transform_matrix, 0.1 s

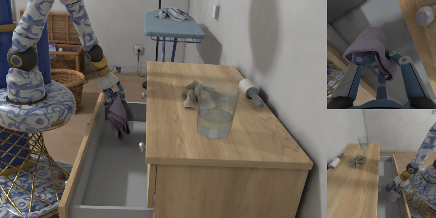R 254 325 191, 20 36 -91, 95 -30 9, 9, tips 0 -10 147, 12 7 148, -11 7 147. Camera 1305 -569 781, -60 69 -41, 73 68 7
matrix: 0.246 0.948 0.201 0.254 0.882 -0.304 0.360 0.325 0.402 0.089 -0.911 0.191; gripper: 0.009; thumb: 0.000 -0.010 0.147; index: 0.012 0.007 0.148; middle: -0.011 0.007 0.147

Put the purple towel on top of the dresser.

matrix: 0.246 0.956 0.161 0.251 0.866 -0.291 0.407 0.328 0.436 0.039 -0.899 0.238; gripper: 0.043; thumb: 0.000 0.024 0.122; index: -0.028 -0.016 0.108; middle: 0.028 -0.016 0.108
